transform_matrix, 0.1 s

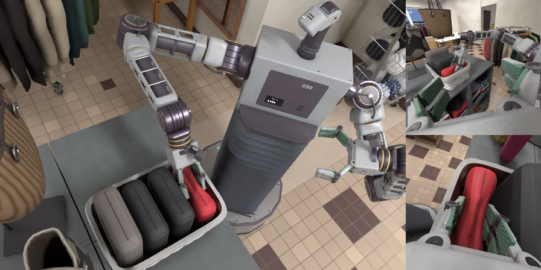R 556 -255 1143, 41 42 -81, 72 -69 0, 45. L 426 57 1312, 1 -97 -26, -97 -7 22, 112. Camera 969 -246 2015, -57 -2 -82, -24 96 15
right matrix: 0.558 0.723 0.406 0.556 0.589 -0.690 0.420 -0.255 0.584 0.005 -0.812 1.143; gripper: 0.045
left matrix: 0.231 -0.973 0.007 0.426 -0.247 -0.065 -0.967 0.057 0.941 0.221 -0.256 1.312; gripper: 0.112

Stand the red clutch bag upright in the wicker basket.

right matrix: 0.558 0.723 0.407 0.557 0.589 -0.690 0.421 -0.255 0.585 0.005 -0.811 1.141; gripper: 0.063
left matrix: 0.230 -0.973 0.007 0.426 -0.247 -0.065 -0.967 0.057 0.941 0.220 -0.255 1.312
